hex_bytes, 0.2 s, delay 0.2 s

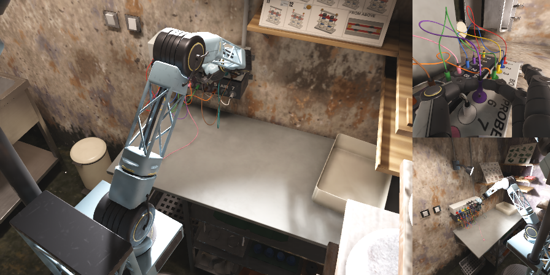R -73 886 1282, -73 49 48, -46 -87 19, 4, tips 0 -17 156, 30 95 177, 0 11 159, -30 96 176. Base. Camera 1239, -1 72 70, 100 2 0

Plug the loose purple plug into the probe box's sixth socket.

7D57FF821800800800FFF800800800800800800800800800800800800800800800
